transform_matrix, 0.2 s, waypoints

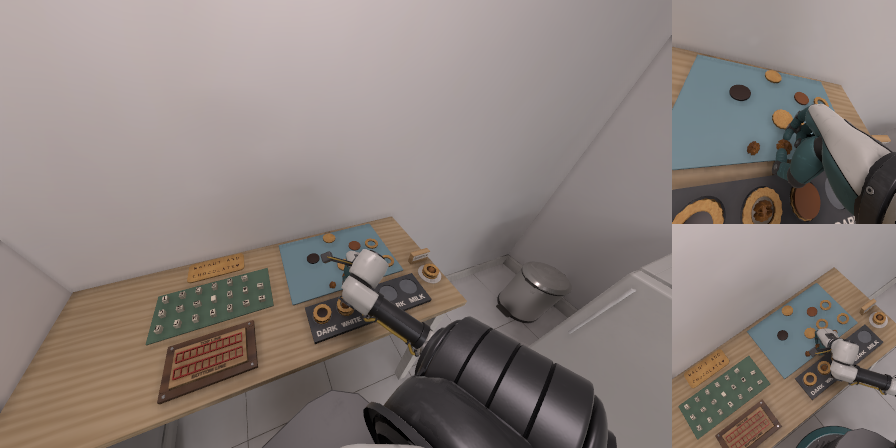R 383 -372 58, 18 16 -97, 68 -74 1, 8, tips 18 31 107, 18 61 108, 7 45 64, -10 42 57, -22 41 52. Base. Camera 61 -60 661, 58 -49 -65, -64 -77 0
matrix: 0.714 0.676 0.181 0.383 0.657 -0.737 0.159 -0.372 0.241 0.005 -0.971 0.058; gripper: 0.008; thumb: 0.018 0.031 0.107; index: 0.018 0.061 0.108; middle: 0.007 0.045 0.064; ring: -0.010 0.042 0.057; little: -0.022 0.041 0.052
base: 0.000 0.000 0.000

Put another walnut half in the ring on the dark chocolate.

matrix: 0.596 0.789 0.153 0.372 0.766 -0.615 0.188 -0.335 0.242 0.005 -0.970 0.062; gripper: 0.000; thumb: 0.018 0.034 0.105; index: 0.018 0.056 0.106; ring: -0.011 0.042 0.057; little: -0.021 0.041 0.052
